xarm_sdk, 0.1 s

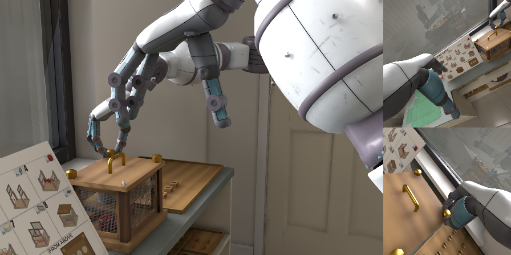R 831 35 187, -3 -2 -100, 89 45 -3, 16, tips 17 39 153, 34 75 155, 8 76 154. L 459 547 410, 0 1 -100, -100 2 0, 119, tips 21 14 152, 30 -130 154, 6 -130 154. Base. Camera 230 1171 543, 30 -93 -23, -95 -31 0
right.set_servo_cartesian([831.0, 34.6, 186.9, -178.2, 0.3, 117.0])
right.set_gripper_position(114)
right.move_thumb(16.6, 39.1, 152.7)
right.move_index(34.2, 75.0, 154.7)
right.move_middle(8.3, 75.7, 154.3)
left.set_servo_cartesian([459.3, 546.6, 410.4, 179.9, 0.4, -91.3])
left.set_gripper_position(850)
left.move_thumb(21.4, 13.5, 151.9)
left.move_index(29.9, -129.6, 153.6)
left.move_middle(5.8, -130.1, 154.5)
base.move(0.0, 0.0, 0.0)

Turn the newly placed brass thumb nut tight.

right.set_servo_cartesian([831.1, 34.1, 186.8, -178.2, 0.3, 116.6])
right.set_gripper_position(128)
right.move_thumb(16.7, 37.9, 151.8)
right.move_index(34.0, 76.3, 154.0)
right.move_middle(8.3, 77.4, 153.9)
left.set_servo_cartesian([459.5, 546.2, 410.4, 179.9, 0.4, -91.3])
base.move(0.0, 0.1, 0.0)
